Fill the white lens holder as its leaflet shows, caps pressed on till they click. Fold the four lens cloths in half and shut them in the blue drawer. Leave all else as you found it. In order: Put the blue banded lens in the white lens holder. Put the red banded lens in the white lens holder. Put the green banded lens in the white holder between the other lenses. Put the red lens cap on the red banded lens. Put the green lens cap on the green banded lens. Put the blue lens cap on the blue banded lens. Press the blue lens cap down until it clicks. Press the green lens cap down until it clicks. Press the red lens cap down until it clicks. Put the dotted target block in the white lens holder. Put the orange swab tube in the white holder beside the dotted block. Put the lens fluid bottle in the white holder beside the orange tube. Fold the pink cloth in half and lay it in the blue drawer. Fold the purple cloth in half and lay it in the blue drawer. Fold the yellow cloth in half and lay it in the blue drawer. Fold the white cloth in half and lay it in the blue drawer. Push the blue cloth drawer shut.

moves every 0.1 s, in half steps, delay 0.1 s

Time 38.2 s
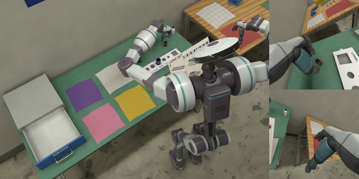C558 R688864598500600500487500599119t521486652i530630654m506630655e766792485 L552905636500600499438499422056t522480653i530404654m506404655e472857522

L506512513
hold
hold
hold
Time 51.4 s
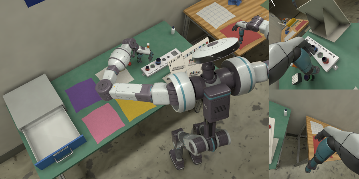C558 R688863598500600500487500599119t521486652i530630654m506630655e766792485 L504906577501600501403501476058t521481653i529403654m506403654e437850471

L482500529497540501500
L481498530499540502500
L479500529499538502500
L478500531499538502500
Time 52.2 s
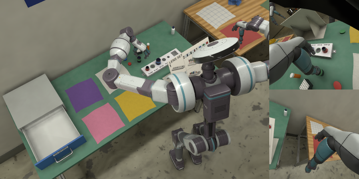C558 R688863598500600500487500599119t521486652i530630654m506630655e766792485 L496906589502600500405502532058t521481653i529403654m506403654e448851495

L479500529498530503500
L484500521501522503500
L490502512501512503500
L494500506
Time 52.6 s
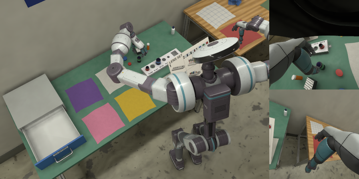C558 R688864598500600500487500599119t521486652i530630654m506630655e766792485 L492906595502600500415502552058t521481653i529403654m506403654e454850505

L496500502501502503500
L500500500
hold
L500502500
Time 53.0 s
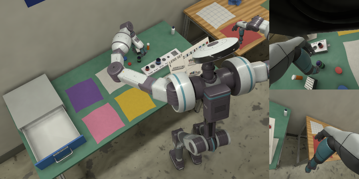C558 R688863598500600500487500599119t521486652i530630654m506630655e766792485 L491906596501600500416500554058t521481653i529403654m506403654e455849507

L500510500
L502524501
L503538502
L503548502499498502500e506514502
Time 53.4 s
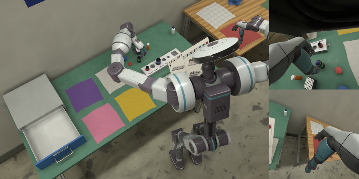C558 R688863598500600500487500599119t521486652i530630654m506630655e766792485 L491908596500600500416500554058t521481653i529403654m506403654e455850507

L503554499e506514502
L501552498
L500542500
L500532500
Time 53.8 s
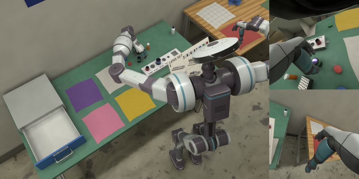C558 R688863598500600500487500599119t521486652i530630654m506630655e766792485 L492919596500600499415500553058t521481653i529403654m506403654e457854507

L500516500
L500506500
hold
hold
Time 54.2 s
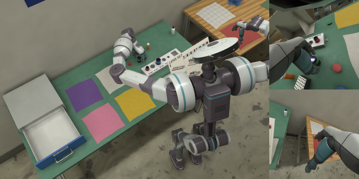C558 R688863598500600500487500599119t521486652i530630654m506630655e766792485 L492923596499600499415500553058t521481653i529403654m506403654e458856507

Lt500497500i500501500m500502500
Lt500494500i500505500m500505500
hold
Lt500495500i500505500m500505500
Lt500496500i500505500m500505500
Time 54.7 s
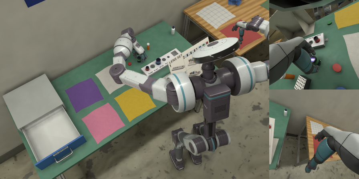C558 R688864598500600500487500599119t521486652i530630654m506630655e766792485 L492923596499600500415500553048t521476653i529407654m506407654e458856507

Li500505500m500505500
Lt500497500i500505500m500505500
Lt500496500i500505500m500505500
Lt500496500i500505500m500505500
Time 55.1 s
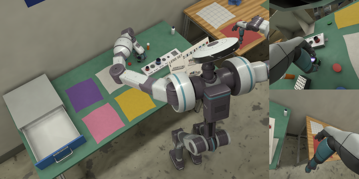C558 R688864598500600500487500599119t521486652i530630654m506630655e766792485 L492923596499600500415500553039t521472653i529413654m506413654e458856507

Lt500496500i500505500m500505500
Lt500496500i500505500m500505500
Lt500495500i500499500m500505500
Lt500499500i500501500m500501500
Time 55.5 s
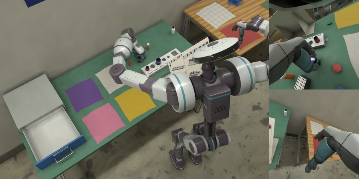C558 R688864598500600500487500599119t521486652i530630654m506630655e766792485 L492923596499600500415500553030t522469654i529418655m506419655e458856507

Lt500493498i500506498m500502499
Lt501487497i500510498m500503498
Lm500504498
Lt501487497i500509498m500505498
Lt501487497i500510498
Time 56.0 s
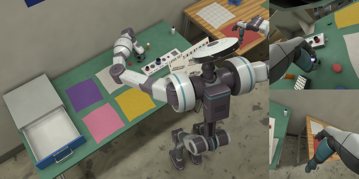C558 R688864598500600500487500599119t521486652i530630654m506630655e766792485 L492923596499600499415500553028t522467653i530419655m505420654e458856507

Lt501486497
hold
Lt501485496i499510497
L500498500
L500492500t501484496
L500484500i500511497m501505498
L501470498
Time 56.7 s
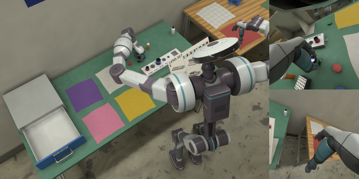C558 R688864598500600500487500599119t521486652i530630654m506630655e766792485 L492922596499600499415500553027t521467653i530419655m505420654e457856507

L502458497501500498500t501484496
L505454496t501482495i499512496m500506498
L513460494i499513496
L528468489500502500500e492486495
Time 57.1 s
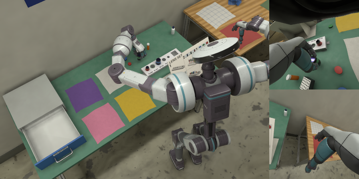C558 R688863598500600500487500599119t521486652i530630654m506630655e766792485 L492914595500600500415500553027t521467653i530419655m505420654e456853506

L541472483t502482495m501506498
L553476477
L560482472
L558488468
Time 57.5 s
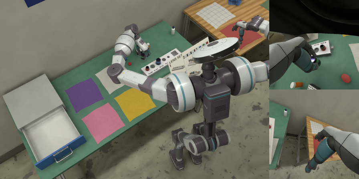C558 R688864598500600500487500599119t521486652i530630654m506630655e766792485 L502908592500600500416500554027t521467653i530419654m506420654e454852505

L555494466
L551502461
L548506457e490506479
L543510458
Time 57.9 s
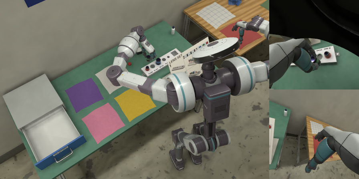C558 R688864598500600500487500599119t521486652i530630654m506630655e766792485 L513908584500600500416499554027t521467653i530419654m506420654e453854501

L535512463
L524524473
L513530482
L505528492
